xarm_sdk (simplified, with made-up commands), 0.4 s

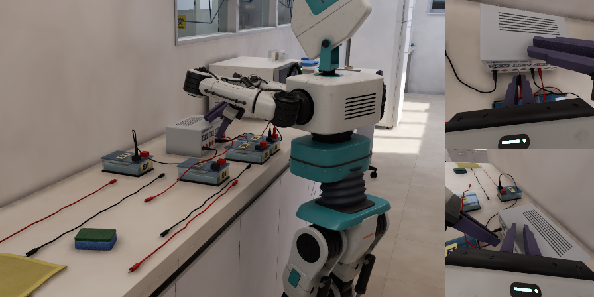R 622 65 1059, 14 86 -50, 99 -16 0, 20. L 549 66 1005, 57 -2 -82, 42 -85 31, 10. Base. Camera -1060 1480 1538, 72 -64 -27, -66 -75 1
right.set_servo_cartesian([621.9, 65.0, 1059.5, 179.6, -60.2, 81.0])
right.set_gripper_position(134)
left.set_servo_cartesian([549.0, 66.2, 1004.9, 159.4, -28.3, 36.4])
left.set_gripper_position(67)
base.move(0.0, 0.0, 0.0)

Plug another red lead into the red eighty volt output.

right.set_servo_cartesian([621.8, 65.1, 1059.6, 179.6, -60.2, 81.0])
left.set_servo_cartesian([560.9, 50.4, 977.4, 159.3, -28.4, 36.4])
left.set_gripper_position(2)
base.move(0.0, -0.1, 0.0)
